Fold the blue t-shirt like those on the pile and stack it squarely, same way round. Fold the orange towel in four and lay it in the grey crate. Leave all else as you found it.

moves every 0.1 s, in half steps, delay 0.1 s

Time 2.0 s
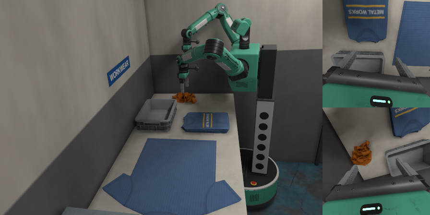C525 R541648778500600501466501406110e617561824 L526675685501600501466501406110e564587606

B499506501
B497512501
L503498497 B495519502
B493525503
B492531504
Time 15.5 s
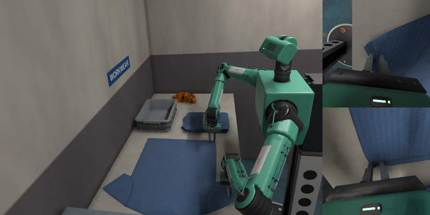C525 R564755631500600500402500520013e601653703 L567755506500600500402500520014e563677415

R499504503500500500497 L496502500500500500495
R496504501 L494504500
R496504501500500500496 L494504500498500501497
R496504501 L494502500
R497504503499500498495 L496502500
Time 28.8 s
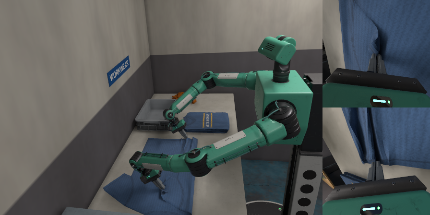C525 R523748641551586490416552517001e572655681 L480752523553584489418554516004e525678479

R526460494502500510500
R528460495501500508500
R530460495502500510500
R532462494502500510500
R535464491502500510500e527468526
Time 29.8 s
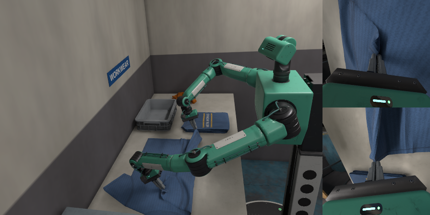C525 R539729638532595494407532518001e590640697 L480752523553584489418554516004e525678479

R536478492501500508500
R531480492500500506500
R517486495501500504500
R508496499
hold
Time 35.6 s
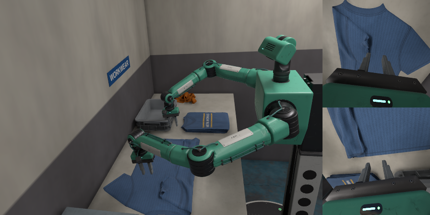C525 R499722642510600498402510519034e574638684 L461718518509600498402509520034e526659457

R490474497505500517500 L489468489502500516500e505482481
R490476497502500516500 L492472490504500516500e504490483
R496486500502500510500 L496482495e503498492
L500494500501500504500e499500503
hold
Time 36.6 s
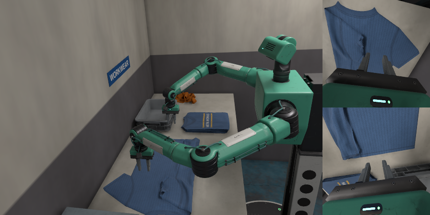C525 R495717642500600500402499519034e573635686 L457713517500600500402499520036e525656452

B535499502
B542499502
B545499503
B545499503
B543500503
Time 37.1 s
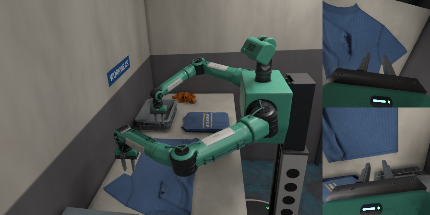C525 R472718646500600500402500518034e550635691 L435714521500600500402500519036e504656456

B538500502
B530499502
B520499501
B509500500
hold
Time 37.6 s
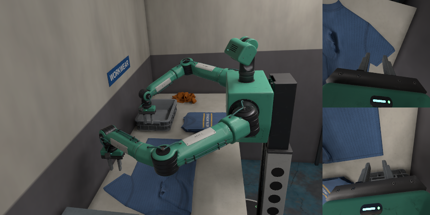C525 R457719648500600500402500518034e536634694 L421714523500600500402500518036e491656458

hold
hold
hold
hold
hold
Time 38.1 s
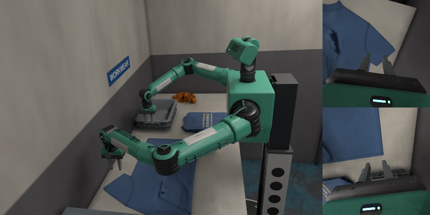C525 R458718648500600500402500518034e536635693 L421714522500600500402500518036e491656459

hold
hold
hold
R499510503500500500503 L494510507
R498524505499500498500 L486524514
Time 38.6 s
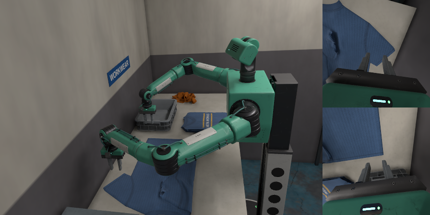C525 R458719648500600500402500518037e535635693 L421714523500600500402500518036e491657459

R497532508 L484532519
R497536508499502498500 L482534520
R497538508 L481538518
R498540505 L481544518
R497542508499500498503 L481548518500502500500
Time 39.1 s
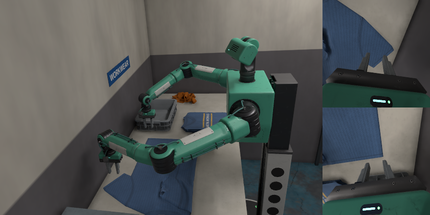C525 R456729650502600500402502519037e533641692 L415725528500600500402500518036e488662468

R498546507 L483550517
R498546505 L486552514
R499544503500502500500 L488550513
R499542503 L491550510
R499542503 L492550507e496520540
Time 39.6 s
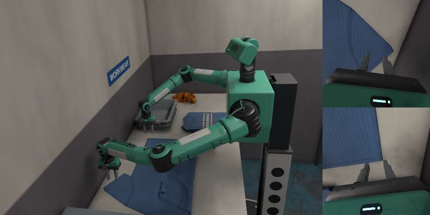C525 R455742651503600499402503520040e531649689 L411740532501600500402501519036e486669478

R501540502 L496550506
R501536502 L498544505499502503500
R500532500 L499540503
R500526500 L501532502
R502514499 L501518502
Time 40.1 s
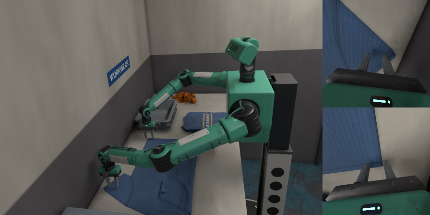C525 R454753652503600499402503520040e530655687 L410753534500600500402500520036e487674485

hold
hold
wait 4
L504496499
hold
hold
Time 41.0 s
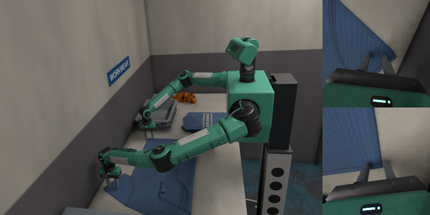C525 R454753652503600499402503520040e530655687 L409753534500600500402500520036e487674485

hold
R503500501
R503502501 L502502499
R502504499 L502504499
R502506499 L504504499
R502506499 L504504499
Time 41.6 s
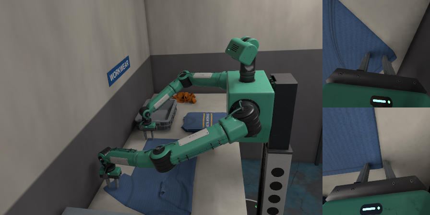C525 R454754652503600499402503520040e530656686 L409754534500600500402500520036e487675485

R504504499 L504506499
R504506499 L503506501
L503504501500500500497
L503504501
hold
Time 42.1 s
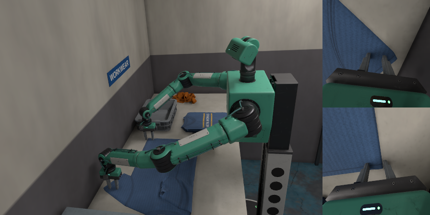C525 R454754652503600499402503520040e529656686 L409755534500600500402500520034e487675486

hold
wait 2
R504504499500500500493 L504504499500500500496
R506506498 L506504500
R507506497500500500495 L506504500500500500490
R508504499 L508504499500500500496
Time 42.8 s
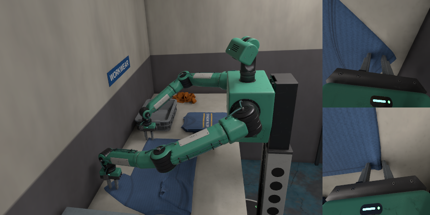C525 R455754652504600499402504520028e530656686 L410755534500600500402500520024e487675486

R508504499500500500495 L508504499500500500497
R508506499 L507506497
R508506499501500502496 L507506497500500500495
R510504498 L509504496
R508504499500500500494 L507506497499500498496
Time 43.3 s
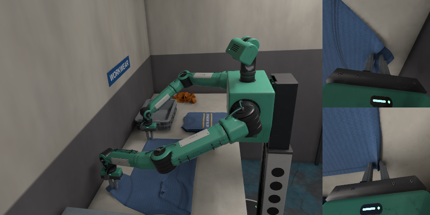C525 R456754651503600500402503520014e530656687 L411755533499600500402499520013e487675484

R508506499 L507506497
R508506499500500500496 L508506499500500500496
R510504498 L510504498
R510504498500500500497 L510506498500500500497
R510506498 L507506497
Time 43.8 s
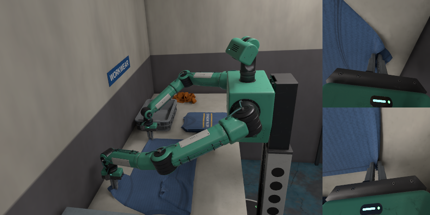C525 R458754651503600500402503520005e531655688 L412755533499600500402499520004e488676482

R508506499 L507506497
R510504498 L510504498
hold
R506506500 L506506498499500498490
hold
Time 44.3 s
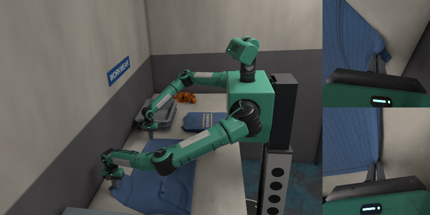C525 R458754651503600500402503520005e531655689 L413755533500600500402500520003e488676481

hold
hold
hold
R511496500501500502500 L519486495501500504500
R517486500502500506500 L533468491502500506500
R521478498501500508500 L538456492503500507500
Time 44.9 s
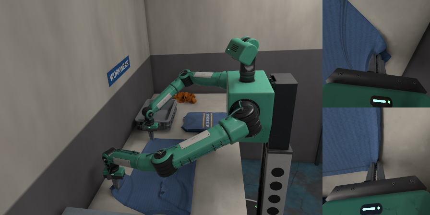C525 R460753651501600500402501520005e533654691 L416752532497600500402497520003e489675474

R520474496501500508500 L538454494503500507500
R518476497501500508500 L536456494500500506500
R518478497501500508500 L534460493500500506500
R518478497500500506500 L534462493502500506500
R518478497500500506500 L536460492503500507500
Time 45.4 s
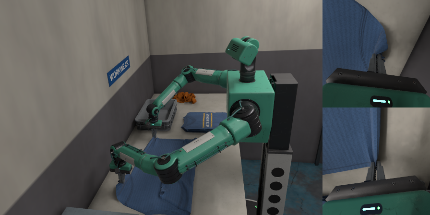C525 R465747650493600501402493519005e538649696 L426741530491600502402491520003e493670460

R517478495503500507500 L536460492501500508500
R518478497503500507500 L536462494501500508500e511480468
R518480497501500508500 L535462495500500506500
R518482497501500508500 L534464493502500506500
R518480497501500508500 L534466493503500507500
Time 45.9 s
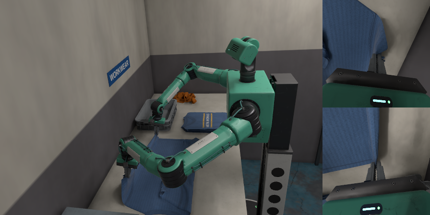C525 R469742650486599503403486519005e543645700 L435731529484599503403483519003e497665450

R518480497501500508500 L536466492501500508500
R518482497501500508500 L536468494500500506500
R516484496503500507500 L535472495500500506500
R516486498503500507500e506488504 L535476495501500508500
R518488497501500508500 L536478492503500507500
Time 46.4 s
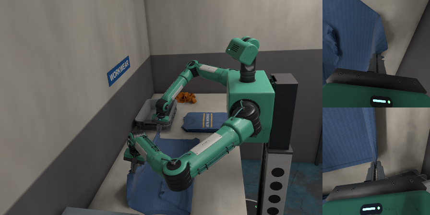C525 R473738649479598504404478519005e547642704 L444723527476597504405476519003e502662442

R518490497501500508500 L536484492502500506500
R518494497501500508500 L536490492500500506500
R518496497501500508500 L535494495501500508500
R518500497503500507500 L535500495501500508500
R518504497503500507500 L536508492501500508500
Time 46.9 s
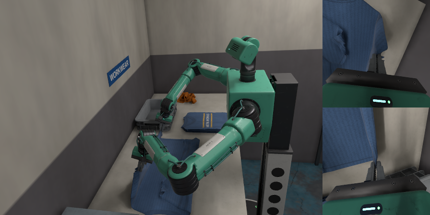C525 R478737648471595506406470518005e551642706 L454721525469595506407468518003e507662436

R518506497501500508500 L536512492501500508500
R518508497501500508500 L534516493503500507500
R516510496501500508500 L534518493503500507500
R516512496501500508500 L536524494500502506500
R518512497503500507500 L534526493500500506500
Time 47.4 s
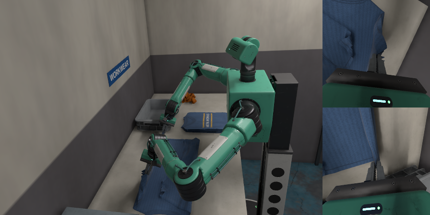C525 R482739647464593507409463518005e554645708 L463726523463593507409463518003e512664431

R518512497503500507500 L535526495501500508500
R518514497501500508500 L536526494501500508500
R518514497501500508500 L536530492501500508500
R518514497501500508500 L534530493501500508500
R518516497501500508500e502514499 L534530493501500508500
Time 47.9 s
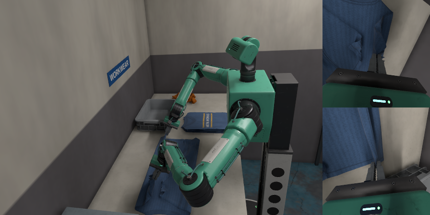C525 R486743646457590508412457517005e557649710 L472734521457590508412456518003e517668427

R518516497501500508500 L536530492501500508500e513512490
R516514498503500507500 L536532492501500508500
R516514498503500507500 L535532495503500507500
R518516497501500508500 L535532495503500507500
R518516497501502508500 L536532492501500508500
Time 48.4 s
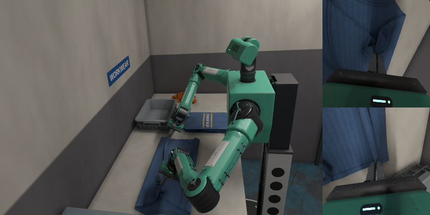C525 R491748646451587510415450517005e559654710 L481743520451586510415450517003e522672424

R518516497501500508500 L536532492501500508500
R516516498501500508500 L532530494500500506500
L522518496
R504502500
L502500499
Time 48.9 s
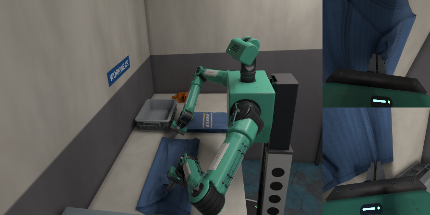C525 R494751645447584511418446517005e560658711 L487749518447584510417446516003e525676423

L500498500501500502500
R502498499
hold
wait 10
R502498499500500500509 L502498499500500500511
R504496500500500500523 L504496499500500500525
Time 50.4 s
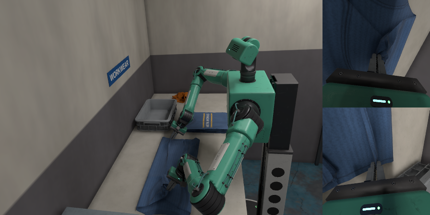C525 R494751645447584511418446517013e560658711 L487749518447584511418446516003e525676423

R506492500 L506492500
R508488499 L508490499
R510484498 L510484498
R514480497500502500500e501488502 L514480499500502500500
R516480496497512497500e498490501 L516474509497512497500
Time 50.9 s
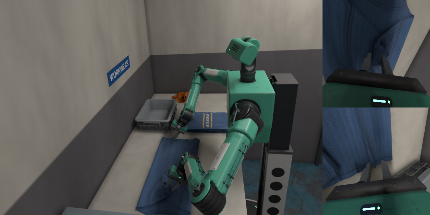C525 R496748645447584511418446517028e562656712 L489746518447584511418446517028e526675422

R516482496491522495500e497496499 L515470518491522495500
R519482495491528495500e496498500 L512470530489526494500
R519480495491528495503 L510472541491526493503
R522480491491528493500 L504474550491526495500
R524480491491528493500 L501476553491526495500e451496540
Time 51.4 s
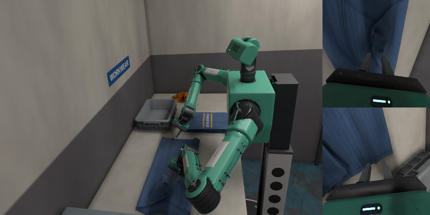C525 R501743643455588516422453541031e561655712 L492738527454588515422452540031e519673427

R526480490491528493500 L500476556491526493500
R527480487489528494500 L499476558491526493500
R528480485489528494500 L499478563491526493500
R529480482491528493500 L498478565491528495500
R529480482491528493500 L496478566491528495500
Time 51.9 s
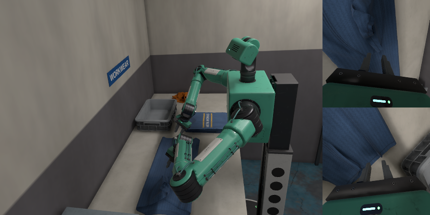C525 R508738639465592518434463565031e560656711 L491733543464592518432461563031e505672441

R531482481491530493503 L496480566491526493503
R531482479491530493500e487498494 L495480569491526493500
R531482479491528493500e487496494 L493480569491526495500e455482571
R532480479491528495500 L493478569493526494500
R532482477491528495500 L495480569493526494500
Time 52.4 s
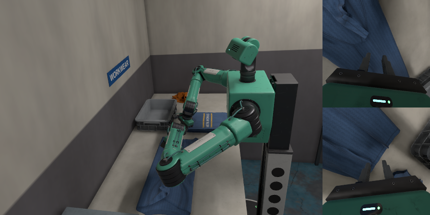C525 R516733634476596517453473584034e558656710 L489727562474595518449471581034e493668460

R532482477491528493500 L495482569491526493500
R532482477489528494500 L493480569491526493500
R530484478489528494500 L493480569491526495500
R530484478491528493503 L494482567491526495500
R529484476491528493500 L492482563491526495500
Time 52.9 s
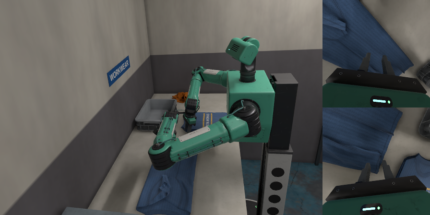C525 R524729628486598513476484596034e557657709 L487723582484598514469482593034e485664481

R527486476491528493500 L492484561491526495503
R526486479491528493500 L492484561491526495500
R525486477491528493500e496498501 L493484559493526494500
R525488477489528494500 L494486556493526492500
R522488479489528494500 L494486552491526493500
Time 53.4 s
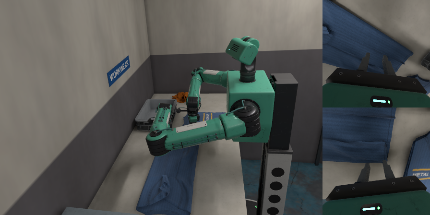C525 R531725622495600506502494600037e556658709 L485719598493599508493491599037e482661500

R521488483491528493500 L493486548491526495500
R519490484493526494500 L494486545491526495500
R511494489494516496500 L496488540491526495500e504486561
R504498494 L498490533493526494500e505486552
L498494518497516497500
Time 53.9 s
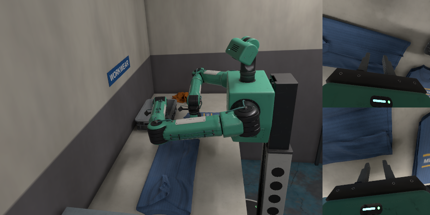C525 R534724620500600500520500598037e558659709 L483716611500600501518499598037e483657517

L500496504
hold
hold
hold
R502498499
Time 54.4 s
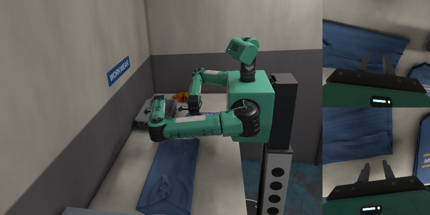C525 R534724619500600500519500598037e558659709 L483716612500600500520500598037e483656518

B500498495
B501493481
B501487466
B501484459
B500485465
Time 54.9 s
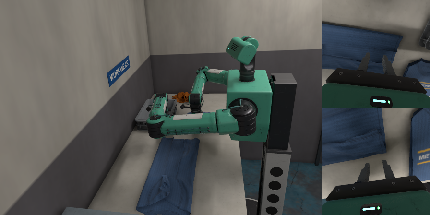C525 R540724630500600500528500596037e572659718 L489716627500600501528499596037e481656534

B500492481
hold
hold
hold
hold
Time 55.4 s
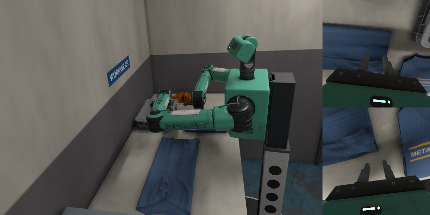C525 R543723634500600500531500595037e577659721 L491716632500600501531499595037e481656539

hold
hold
hold
hold
R494508496498498501503 L498508505498498501500
